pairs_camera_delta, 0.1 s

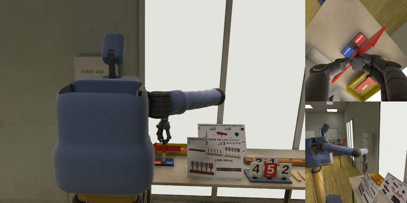R 93 320 2089, -1 97 25, -62 -21 76, 29, tips 0 -26 177, 15 25 177, -15 26 177. Base. Camera 1040, 1 -97 -25

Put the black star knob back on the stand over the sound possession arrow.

position x=-2 y=+0 z=+0 rotation rx=-0.3 ry=+22.0 rz=+5.8 grip=-15 thumb thumb_x=+0 thumb_y=+14 thumb_z=-4 index index_x=+0 index_y=-8 index_z=-2 middle middle_x=+0 middle_y=-10 middle_z=-3 | base forward=+0 left=+0 turn_left=+0.0
